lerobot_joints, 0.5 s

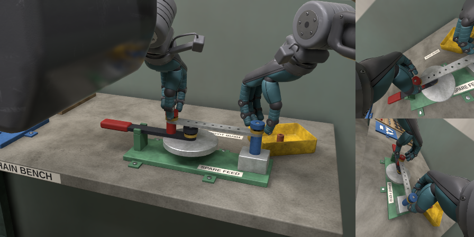R joints 23 60 -39 119 66 -57 -10, 458 -202 110, 0 0 -100, 61 79 0, 33, tips 15 19 124, 21 67 126, 4 67 126, -13 68 122. L joints 65 19 -90 109 28 -93 94, 462 -27 112, 0 1 -100, -99 -10 0, 33, tips 15 -19 124, 21 -68 125, 4 -68 125, -13 -68 122. Torso joints 463. Base. Camera -218 -278 383, 87 31 -38, 34 -94 1
{"right_j1.pos": 23.4, "right_j2.pos": 59.7, "right_j3.pos": -38.9, "right_j4.pos": 118.6, "right_j5.pos": 66.2, "right_j6.pos": -56.6, "right_j7.pos": -9.8, "right_grip.pos": 35, "right_thumb_x.pos": 15.2, "right_thumb_y.pos": 18.6, "right_thumb_z.pos": 124.2, "right_index_x.pos": 21.1, "right_index_y.pos": 66.9, "right_index_z.pos": 125.7, "right_middle_x.pos": 3.7, "right_middle_y.pos": 66.8, "right_middle_z.pos": 125.6, "right_ring_x.pos": -12.9, "right_ring_y.pos": 67.9, "right_ring_z.pos": 121.6, "left_j1.pos": 65.0, "left_j2.pos": 19.4, "left_j3.pos": -90.1, "left_j4.pos": 108.7, "left_j5.pos": 28.3, "left_j6.pos": -93.3, "left_j7.pos": 94.2, "left_grip.pos": 35, "left_thumb_x.pos": 15.1, "left_thumb_y.pos": -19.4, "left_thumb_z.pos": 124.0, "left_index_x.pos": 21.4, "left_index_y.pos": -67.8, "left_index_z.pos": 125.2, "left_middle_x.pos": 3.9, "left_middle_y.pos": -67.7, "left_middle_z.pos": 125.3, "left_ring_x.pos": -12.7, "left_ring_y.pos": -67.9, "left_ring_z.pos": 121.6, "t1.pos": 462.8, "forward.pos": 0.0, "left.pos": 0.0, "turn_left.pos": 0.0}

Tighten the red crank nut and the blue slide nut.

{"right_j1.pos": 23.5, "right_j2.pos": 59.5, "right_j3.pos": -39.0, "right_j4.pos": 118.5, "right_j5.pos": 66.2, "right_j6.pos": -56.6, "right_j7.pos": -9.8, "right_grip.pos": 5, "right_thumb_x.pos": 18.2, "right_thumb_y.pos": 53.6, "right_thumb_z.pos": 114.6, "right_index_x.pos": 19.9, "right_index_y.pos": 49.6, "right_index_z.pos": 119.8, "right_middle_x.pos": 4.7, "right_middle_y.pos": 59.5, "right_middle_z.pos": 122.3, "right_ring_x.pos": -12.9, "right_ring_y.pos": 62.9, "right_ring_z.pos": 121.6, "left_j1.pos": 65.0, "left_j2.pos": 19.4, "left_j3.pos": -90.1, "left_j4.pos": 108.7, "left_j5.pos": 28.3, "left_j6.pos": -93.3, "left_j7.pos": 94.1, "left_grip.pos": 7, "left_thumb_x.pos": 15.1, "left_thumb_y.pos": -32.9, "left_thumb_z.pos": 124.1, "left_index_x.pos": 20.9, "left_index_y.pos": -61.4, "left_index_z.pos": 125.2, "left_middle_x.pos": 3.9, "left_middle_y.pos": -61.3, "left_middle_z.pos": 124.8, "left_ring_x.pos": -12.7, "left_ring_y.pos": -60.6, "left_ring_z.pos": 121.6, "t1.pos": 462.7, "forward.pos": 0.0, "left.pos": -0.2, "turn_left.pos": 0.0}
